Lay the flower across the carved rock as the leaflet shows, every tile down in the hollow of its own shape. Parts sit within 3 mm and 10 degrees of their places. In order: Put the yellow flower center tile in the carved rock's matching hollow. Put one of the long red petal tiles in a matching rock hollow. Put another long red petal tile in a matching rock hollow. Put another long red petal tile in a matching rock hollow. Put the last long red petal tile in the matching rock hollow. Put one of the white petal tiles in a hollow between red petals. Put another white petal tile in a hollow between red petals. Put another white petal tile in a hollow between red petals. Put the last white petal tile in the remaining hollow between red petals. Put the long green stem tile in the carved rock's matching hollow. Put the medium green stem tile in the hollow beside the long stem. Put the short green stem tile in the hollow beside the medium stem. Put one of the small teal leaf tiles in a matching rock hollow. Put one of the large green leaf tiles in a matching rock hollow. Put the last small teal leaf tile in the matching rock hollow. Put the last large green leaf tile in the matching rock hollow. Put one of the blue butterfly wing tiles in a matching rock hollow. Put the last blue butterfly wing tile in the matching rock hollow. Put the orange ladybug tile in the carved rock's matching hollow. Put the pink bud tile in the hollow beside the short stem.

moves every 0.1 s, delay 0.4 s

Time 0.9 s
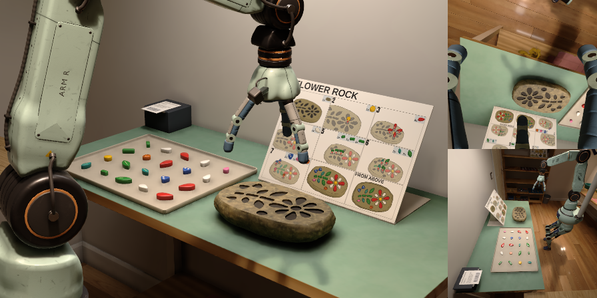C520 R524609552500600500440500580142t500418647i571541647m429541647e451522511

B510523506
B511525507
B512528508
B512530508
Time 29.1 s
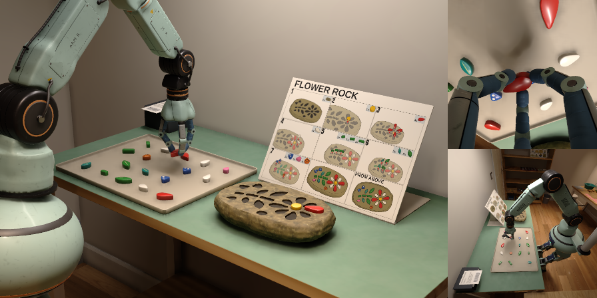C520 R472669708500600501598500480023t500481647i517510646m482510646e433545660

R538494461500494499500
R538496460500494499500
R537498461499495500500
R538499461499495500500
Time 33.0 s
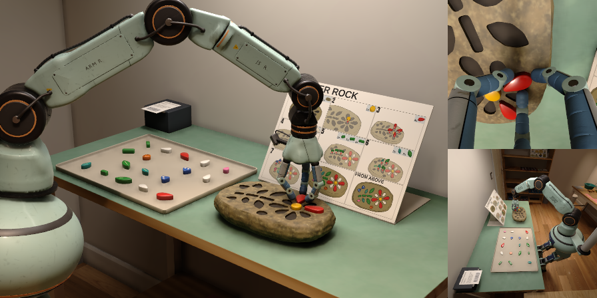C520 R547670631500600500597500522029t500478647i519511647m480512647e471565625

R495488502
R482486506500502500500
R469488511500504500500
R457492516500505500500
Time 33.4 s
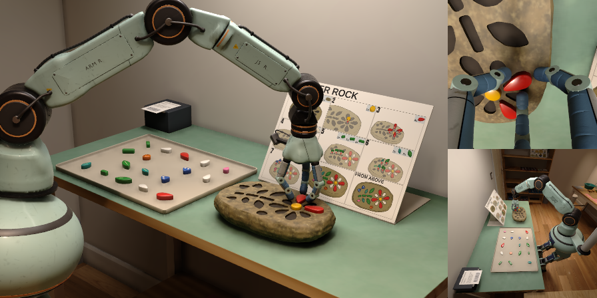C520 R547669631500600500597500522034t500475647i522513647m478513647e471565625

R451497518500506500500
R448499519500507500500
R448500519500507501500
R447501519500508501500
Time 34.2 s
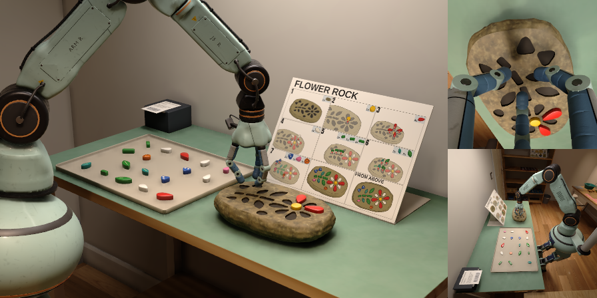C520 R515664643501600500600499508034t500475647i522513647m478513647e452544631

R449507519500507501500
R449510518500507501500
R450512518500507501500
R455514517501507501500
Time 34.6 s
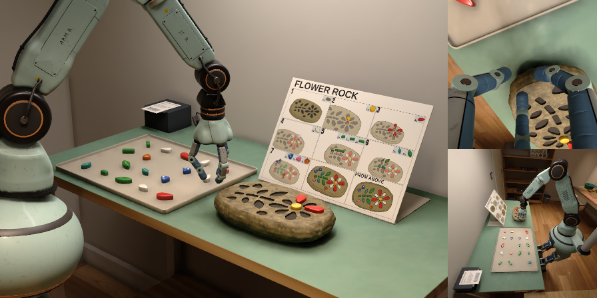C520 R492665651501600500600499497034t500475647i522513647m478513647e440536634

R462516514501506501500
R474516509500504501500
R486515505500503500500
R494509502
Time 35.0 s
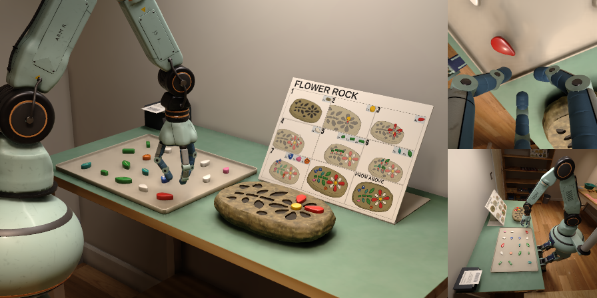C520 R468671660500600500599500485034t500475647i522513647m478513647e430532639

hold
hold
hold
R501506500
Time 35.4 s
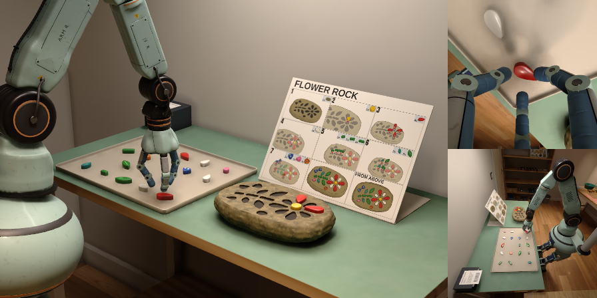C520 R460677663500600500598499480034t500475647i522513647m478513647e431534643

R501511500500501500500
R501513500
R500512500
R500509500
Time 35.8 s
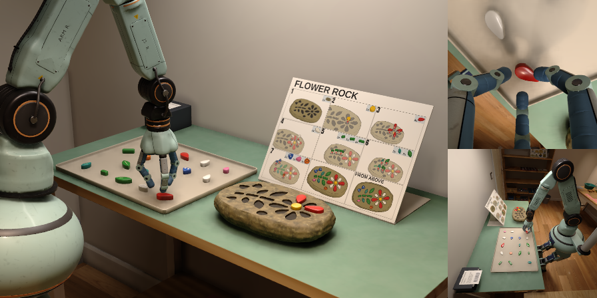C520 R460677663500600500598500480034t500475647i522513647m478513647e431534643

R500505500
R500502500
R500501500
hold
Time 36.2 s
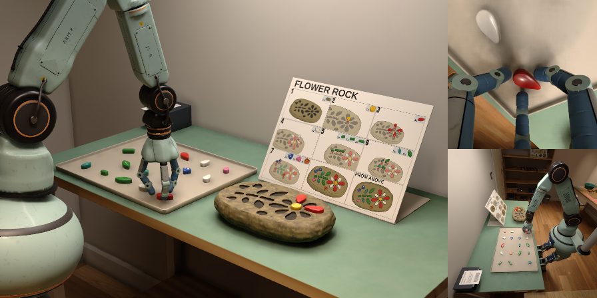C520 R460682663500600500598500479034t500475647i522513647m478513647e435537646

hold
Rt500506500i495497500m505497500
hold
Rt500506500i495497500
Rt500506500i495497500m505497500
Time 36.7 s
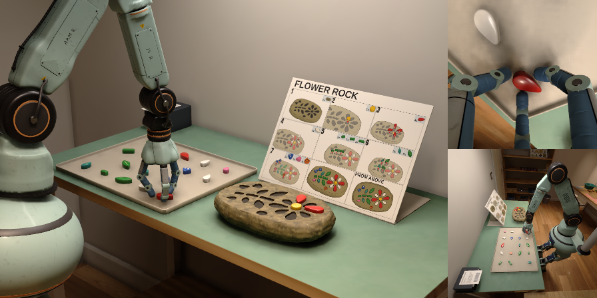C520 R460683663500600500598500479034t500475647i522513647m478513647e436538647

Rt500502499i498499499m502499499
Rt500504497i495497497m505497497
R500499500t500504497
R500493500t500504498
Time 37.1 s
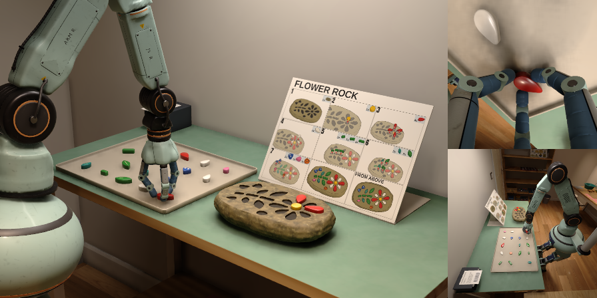C520 R460683663500600500598500479025t500481647i518511647m482510647e436538647

R502487498500499500500
R509480493500495500500
R518475487500490501500
R528476480500484501500
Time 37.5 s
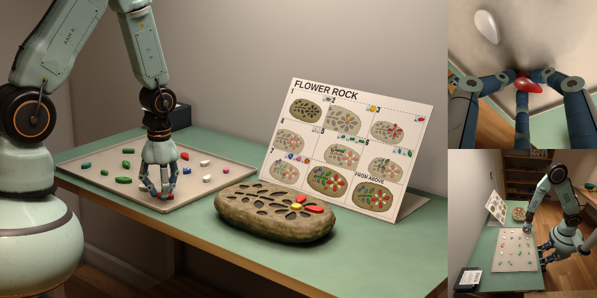C520 R460683663500600500598500479023t500482646i517510647m483510646e436538647

R536479475500480500500
R540483472500478500500
R541487471499478500500
R543489470499477500500
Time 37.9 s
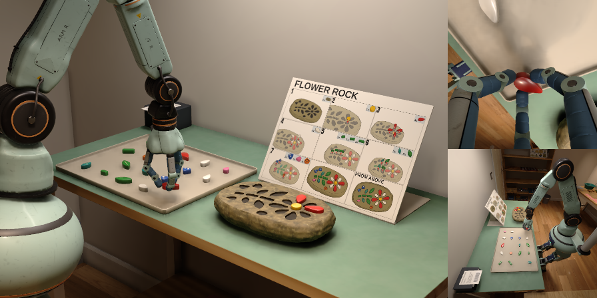C520 R466674659500600500599500490023t500482646i517510647m482510646e432534641

R543491470499477499500
R542493470500478499500
R541496469500478500500
R543497469499478500500
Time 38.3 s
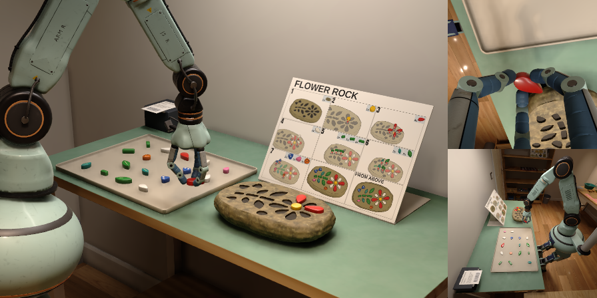C520 R483666646499600500597500522023t500482646i517510647m482510646e434532634

R544498469499478499500
R543499470500478499500
R543499470500477499500
R542500470499478499500
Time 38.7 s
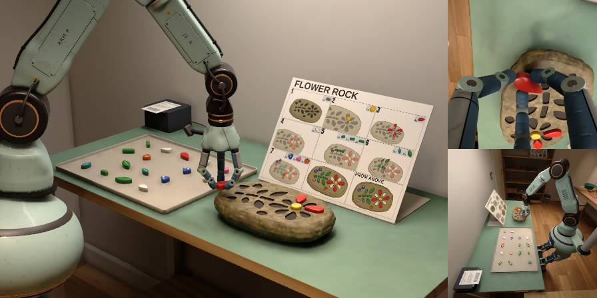C520 R502664633499600501585500553023t500482646i517510647m482510646e442536628

R542501470499478499500
R538502473500480499500
R533503476500482499500
R524506483500487499500
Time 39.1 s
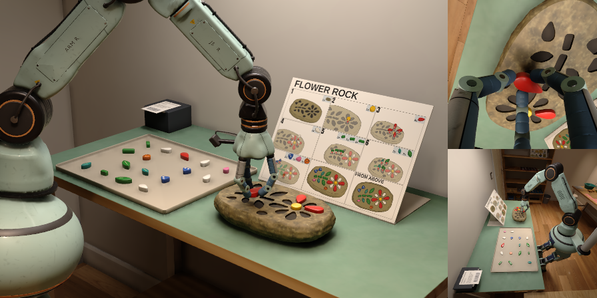C520 R523663618499600500559500581023t500482646i517510647m482510646e456545621

R516507489500491499500
R508504495
R502501499499499500500
R500500500
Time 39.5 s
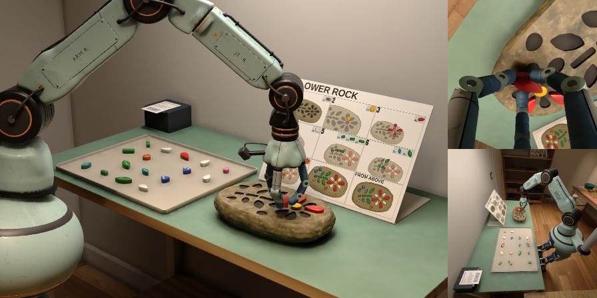C520 R536664609500600500538500593023t500482646i517510647m482510646e463552616

hold
hold
R500503499
R499506499500501499500i495497498m505499499
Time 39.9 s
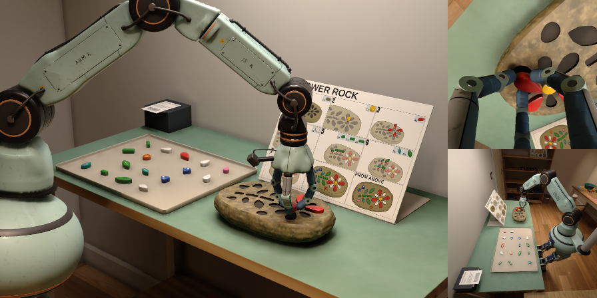C520 R539666607500600500532500595023t500482646i517510647m483510646e466556614

R500507499
R500507500
R500506500
R499505500
hold
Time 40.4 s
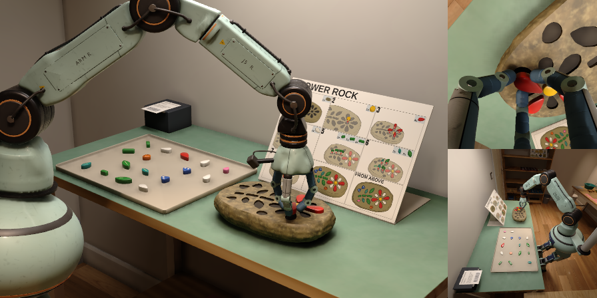C520 R539667606500600500533500595023t500482646i517510647m483510646e467557614

R500501500t500503499m505497498
hold
hold
Rt500502499i496498498m504498498
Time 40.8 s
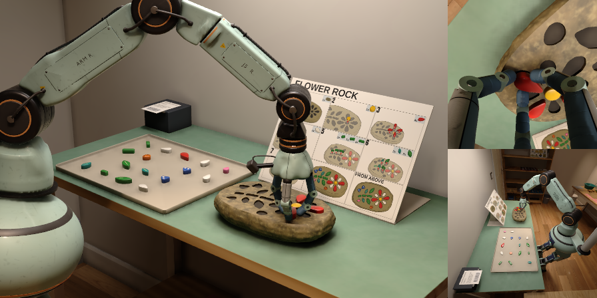C520 R539670606500600500533500594023t500482646i517510647m483511647e467558614

Rt500501500i499499500m501499500
R500499500t500499500i501501500m499501500
Rt500497500i503502500m497502500
Rt500495500i504503500m496503500
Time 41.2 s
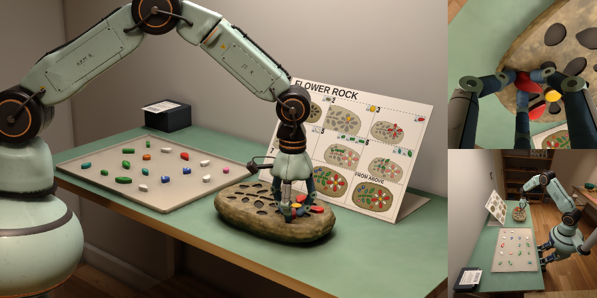C520 R539670606500600500533500594023t500482647i517510647m483510647e467558614

Rt500494500i504502500m496502500
Rt500496500i502501500m498501500
hold
R500499500
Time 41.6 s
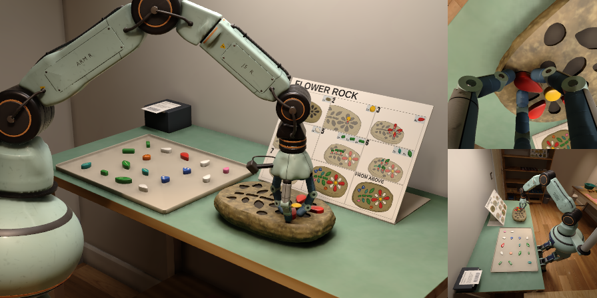C520 R539670606500600500533500594027t500480647i519511647m481511647e467558614

R499494501
R498488505
R492487516
R486488528500501501500
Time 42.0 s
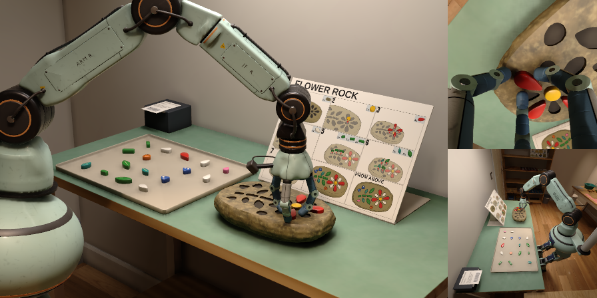C520 R539670606500600500533500594035t500475647i522513647m478513647e467558614

R480493538500502501500
R477497544500503500500
R475499547500503500500
R475499548501503500500
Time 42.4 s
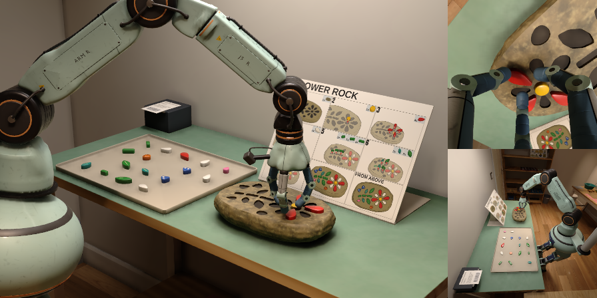C520 R536665611500600500533500594035t500475647i522513647m478513647e465554616

R475500548501503501500
R475500547500503501500
R475500547500503500500
R475500547501503500500
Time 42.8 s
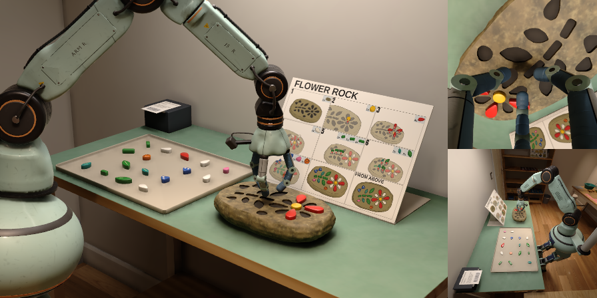C520 R526664630500600499537500593035t500475647i522513647m478513647e458548625

R476500547501503501500
R475500548500503501500
R475500547500503500500
R475500547501503500500
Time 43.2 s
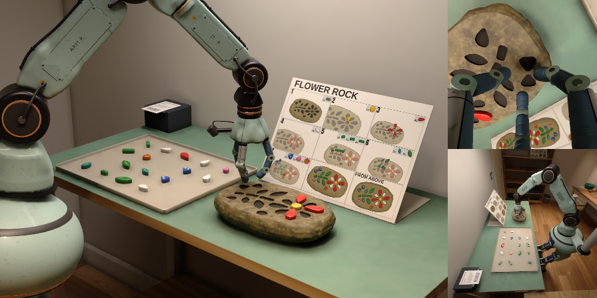C520 R515664651501600499541500591035t500475647i522513647m478513647e452545634

R475500548501503500500
R476501547501503501500
R476502547501503501500
R476502547500503500500
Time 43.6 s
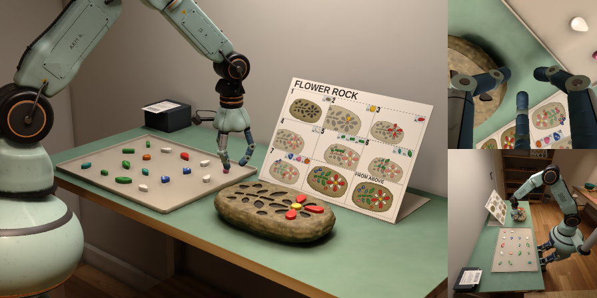C520 R503664674500600499546500589035t500475647i522513647m478513647e445543644

R475503548500503500500
R475505547501503500500
R476506547501503500500
R476507548501503500500
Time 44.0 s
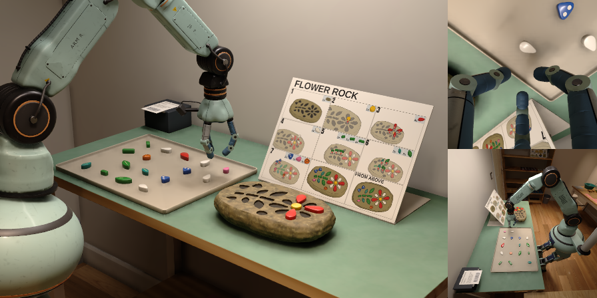C520 R492664695500600499550500586035t500475647i522513647m478513647e441545653

R475509547501503501500
R476511545501503501500
R479514541500502500500
R482516534500502500500
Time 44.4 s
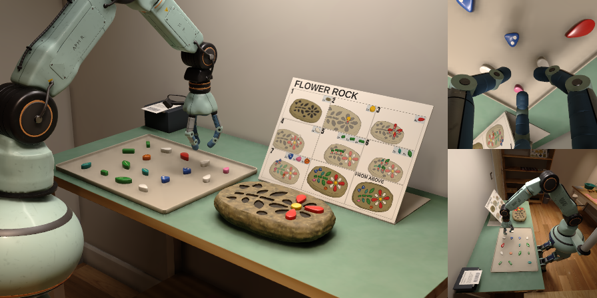C520 R481667715500600499554500584035t500475647i522513647m478513647e437550663

R488516524501502500500
R494514513
R497509505
hold
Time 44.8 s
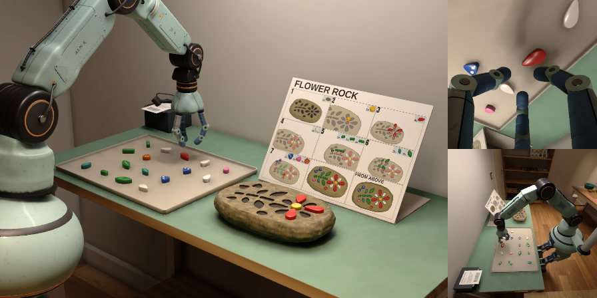C520 R472673733500600499558501582035t500475647i522513647m478513647e435559674

hold
hold
R500505500
R500511500500499500500
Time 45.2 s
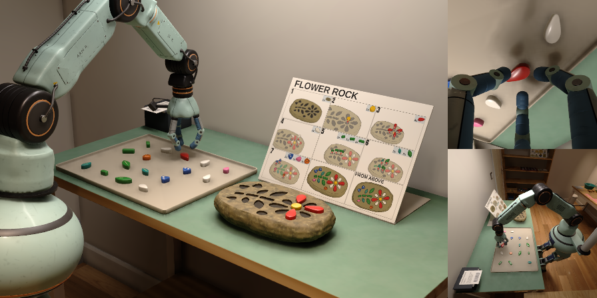C520 R470676737500600500558500581035t500475647i522513647m478513647e435562676

R500513500
R500512500
R500510500
R500506500
